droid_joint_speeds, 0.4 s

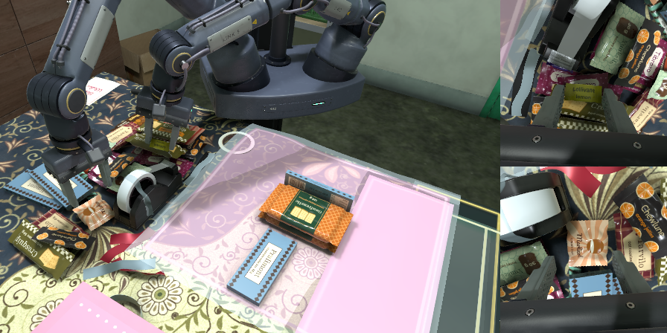R joints 39 34 -6 81 -14 52 -71, 405 -554 797, 0 1 -100, 57 -82 -1, 68. L joints -62 85 7 39 -7 66 45, 301 -399 822, -8 -20 -98, -37 -91 21, 45. Torso joints 443. Camera 1010 -412 1360, -71 23 -66, 27 96 5

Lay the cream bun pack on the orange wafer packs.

[0.01, 0.05, 0.00, 0.01, 0.00, -0.06, 0.00, 0.39, 0.03, -0.13, 0.01, 0.14, 0.00, -0.04, -0.03, 0.61, 0.000]
